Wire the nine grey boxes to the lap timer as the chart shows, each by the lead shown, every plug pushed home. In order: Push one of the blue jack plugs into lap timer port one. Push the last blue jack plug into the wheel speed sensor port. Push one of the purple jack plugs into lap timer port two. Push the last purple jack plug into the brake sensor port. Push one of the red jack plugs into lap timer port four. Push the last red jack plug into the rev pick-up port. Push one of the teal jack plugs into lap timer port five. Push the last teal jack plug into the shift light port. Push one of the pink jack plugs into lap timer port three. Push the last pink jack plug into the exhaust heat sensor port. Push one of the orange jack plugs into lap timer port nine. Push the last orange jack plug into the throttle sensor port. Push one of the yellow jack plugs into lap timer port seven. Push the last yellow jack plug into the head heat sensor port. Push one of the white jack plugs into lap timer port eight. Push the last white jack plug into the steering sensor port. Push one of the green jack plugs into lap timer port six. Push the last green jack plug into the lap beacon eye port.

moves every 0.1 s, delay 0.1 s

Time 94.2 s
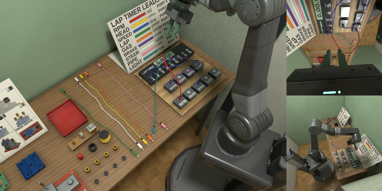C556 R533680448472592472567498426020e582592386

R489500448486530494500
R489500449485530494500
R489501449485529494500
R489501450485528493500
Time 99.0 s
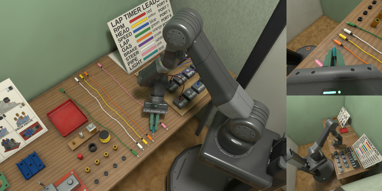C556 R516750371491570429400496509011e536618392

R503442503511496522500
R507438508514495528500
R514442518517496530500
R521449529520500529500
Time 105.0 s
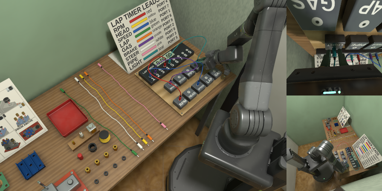C556 R579743469444570543439500420025e609610421

hold
R500498499
R502496497499500498500
R506493494497500496500
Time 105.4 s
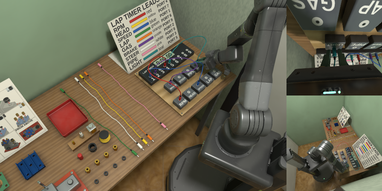C556 R579743469444571543439500421020e609610421

R510486491496501494500
R511478490496501493500
R507469493500500496500
R504461496506500498500
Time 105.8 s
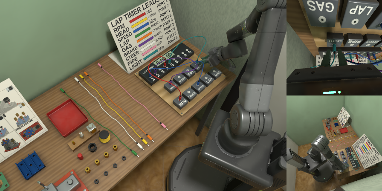C556 R584735465450577540439501421020e606602411

R503450497511499498500
R502441497514498497500
R500438497515494493500
R497439496515489489500
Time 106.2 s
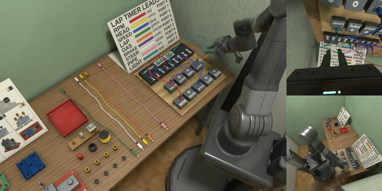C556 R585712464452571552441518421020e605591389

R489441493515485486500
R479445490514482484500
R465456486513478482500
R454469483511475481500
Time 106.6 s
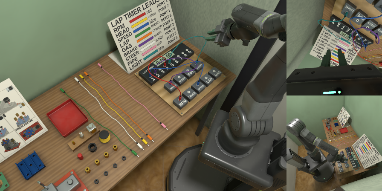C556 R578687461455570556470547417020e603584360

R447483481509473480500
R445494480508472479500
R445500481509473479500
R445502481511473479500
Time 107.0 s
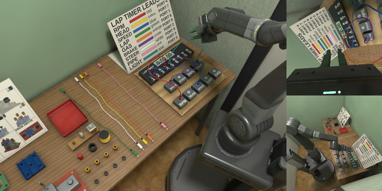C556 R558680453456576548515559421020e604584350

R445503481512474480500
R446503481513474481500
R447503482515475482500
R448503482516476484500
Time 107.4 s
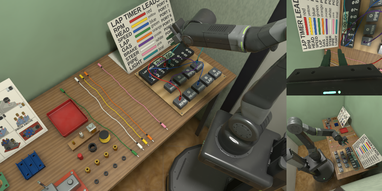C556 R534681445462581546562559448020e600584354

R448504482516477486500
R448503483517477487500
R448503483517478489500
R448505484516479491500
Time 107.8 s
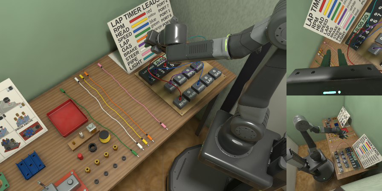C556 R507682435463576554588547494020e590585359

R447509489516480492500
R446514495515481492500
R448523504514483492500
R452529513513485493500
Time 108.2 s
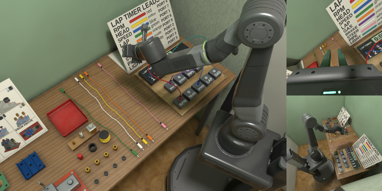C556 R483687431456568559590532531020e574589364

R459536523511487494500
R466540531510489494500
R473543537509490494500
R477544540508491495500
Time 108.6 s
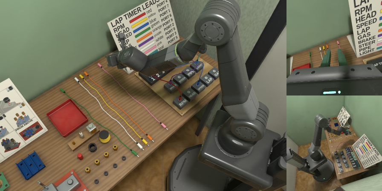C556 R464704440451562561584515552020e553600377

R479544540507492496500
R479544540507492496500
R479545539506493497500
R481546538505495498500
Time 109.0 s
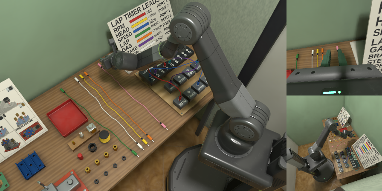C556 R453723456447559561577503564020e539617395

R484543532
R488538525
R493529518
R497521512
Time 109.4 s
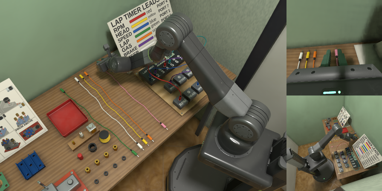C556 R445742468446558561575500566020e531635407

R499511505
hold
R501499501
hold
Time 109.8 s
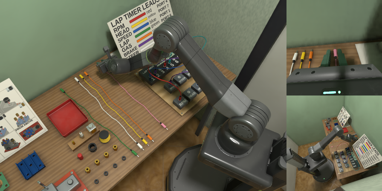C556 R444746470446558561575500566020e529641410

hold
hold
R499507501
R497515504500499500500
R496517504
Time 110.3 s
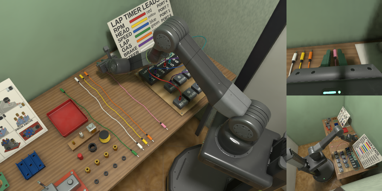C556 R444747471446558561575500566020e528642411

R497514504500499500500
R499511502
R499507501
R500503500
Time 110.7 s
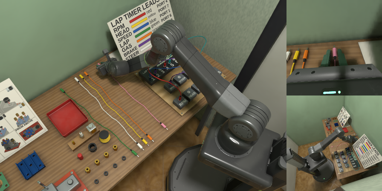C556 R443754472445558561574500567020e527648413

hold
hold
R500501500500500500480
hold
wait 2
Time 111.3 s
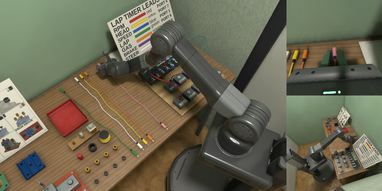C556 R442755473445558561574500567020e526649413

hold
hold
hold
hold
R502490498501500500500
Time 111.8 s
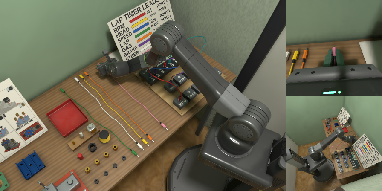C556 R442755473445557561574500567011e526649413

R504478496
R506462493504503501500
R508451491507506501500
R510445490509509499500
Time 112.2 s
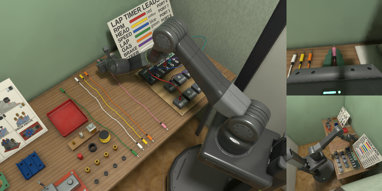C556 R444743471446554565576498565011e528642410

R514443490510512497500
R519447489509514494500
R524453488508516491500
R529461488505517489500
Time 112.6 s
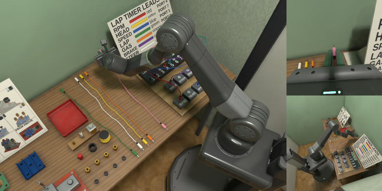C556 R451719466462548579586485549011e530627396

R534468488501518487500
R538474488496518486500
R540480488492519485500
R542486489487519485500
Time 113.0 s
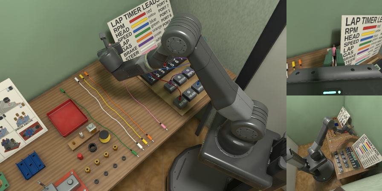C556 R466706462494553585591468527011e532618383

R544491489481518487500
R545494490476516489500
R546496492471515491500
R546500495467514494500
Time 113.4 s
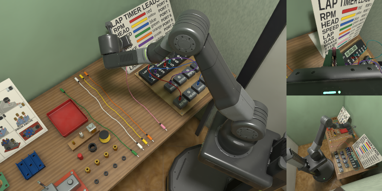C556 R485703457525574562589457516011e536612379

R545503497464512498500
R544508500463509502500
R543511502463508505500
R542516505464507508500
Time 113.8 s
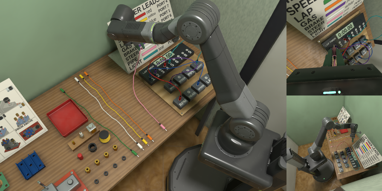C556 R505705457532594511591466523011e544610389

R541522507465506511500
R540531506466506513500
R536539504468506513500
R524543501477505507500
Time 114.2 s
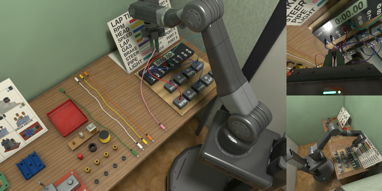C556 R522717459515590459597495525011e552617409

R513542498487502500500
R506534496494500497500
R504524497497500497500
R502512498
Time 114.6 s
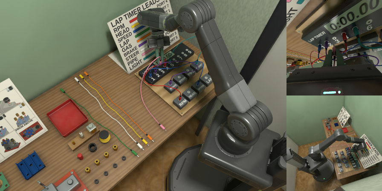C556 R527734459512580442598501522011e551631423

R501503499
hold
hold
hold
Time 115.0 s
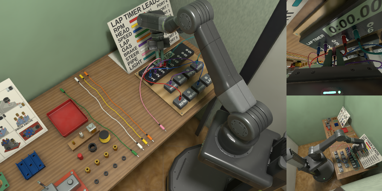C556 R528736459513580441598500522011e550633425

R500500499
R500503499
R501504500
R501505500
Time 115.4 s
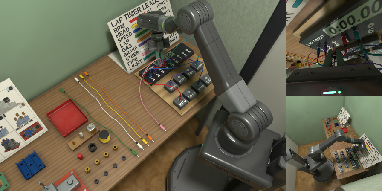C556 R528737459513580441598500522011e550634425

R500505499
R500505499
R500504499
R501504499
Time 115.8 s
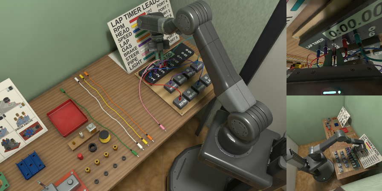C556 R528739459513580441598500522011e549635426

R501505498
R500506499
R500506499
R500507499
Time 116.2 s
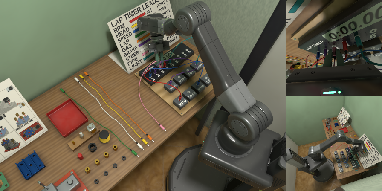C556 R528741459513580441598500522011e549637426

R500508499
R500508499
R500507499
hold
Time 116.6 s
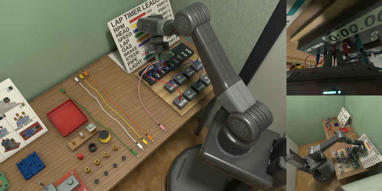C556 R528743459513579440598500522011e549638427

R500504499
R500502499
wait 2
R500499499500500500500
hold
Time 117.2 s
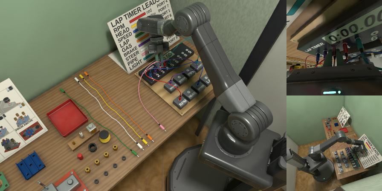C556 R528743459513579441598500522011e549638427

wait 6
R500499499500500500515
R500499499500500500509
hold
hold
hold
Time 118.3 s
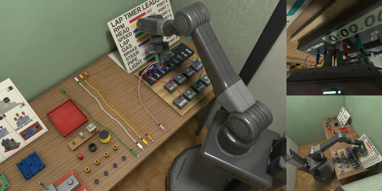C556 R528743459514579440598500522011e548638427

hold
hold
hold
R501499499
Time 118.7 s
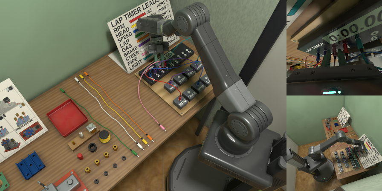C556 R527743459514579440598500522020e548638427

R500496501502500501500
R499492505505501502500
R499485509508501502500
R499478511509500502500
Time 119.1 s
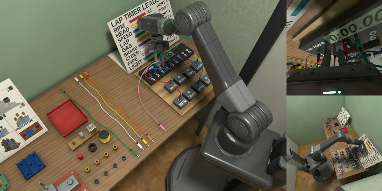C556 R527741461512581443598500521020e549636426

R498468508508500503500
R499460503506500503500
R500450501507502504500
R500441501509505504500
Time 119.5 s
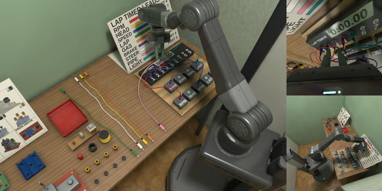C556 R527728464509588453598502521020e554626420

R500437500510512503500
R499438497509520501500
R499440488508526499500
R499444476506529498500
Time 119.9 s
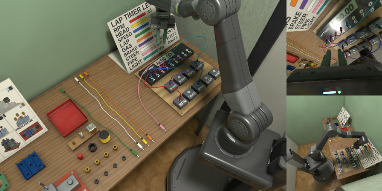C556 R526701465497594466600504503020e564609407

R500455462502530496500
R500469452498530494500
R499483446496529492500
R499493445495529491500
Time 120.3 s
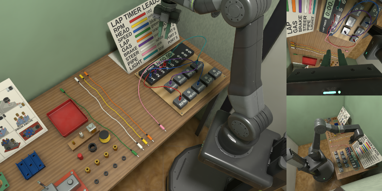C556 R526683452489596473593500464020e574595388

R500498446494528490500
R501500447493528490500
R500501448494527490500
R500501449495526489500
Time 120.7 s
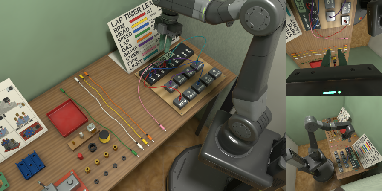C556 R526680426491595470563483425020e581589373

R500501449496526488500
R500503448496525488500
R500507448496524487500
R500512449496524486500
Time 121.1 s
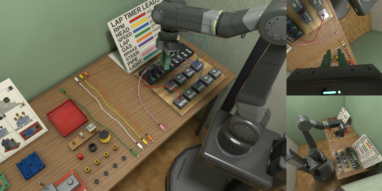C556 R526681403495594467525470408020e588586362

R500523454496524482500
R500535460495524478500
R499544470496524475500
R499548481497524474500
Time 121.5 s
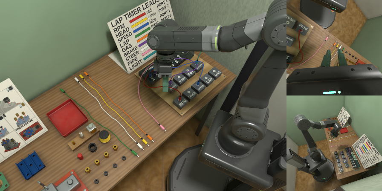C556 R526691382508592462481464409020e585586360

R500552490498523473500
R501555497500523473500
R500558499500519475500
R501560500499514478500
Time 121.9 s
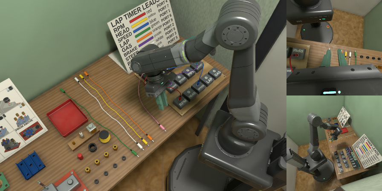C556 R526715377530583453437480425020e558596369

R501555500498507483500
R501546500497502488500
R501535499498500493500
R501525499499500496500
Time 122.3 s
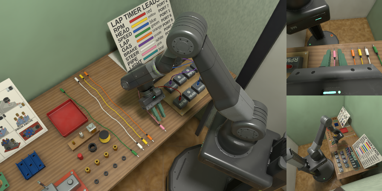C556 R526739377545571446425498434020e533615379

R501513500499500498500
hold
hold
hold
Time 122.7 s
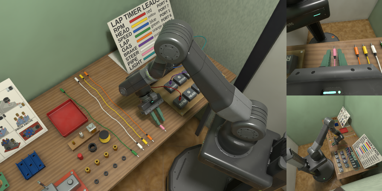C556 R526746377549568445425500434020e527622381

hold
hold
R501500500
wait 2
R503507498500501500500
R504515496500502500500
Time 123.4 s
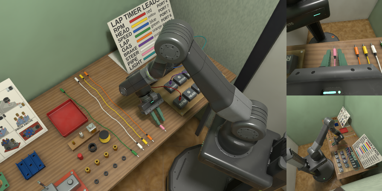C556 R526746377548568445425500434020e527622381

R504517495
R503515496
R503511497
R502507498
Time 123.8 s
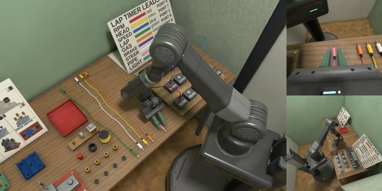C556 R527754375548568444424500435020e523627382

R502503499
hold
R501501499
R501501499500501500500
hold
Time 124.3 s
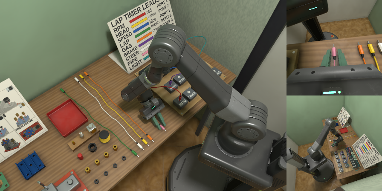C556 R527755375547568444424500435020e522628382

R501501499500500500480
hold
hold
hold
hold
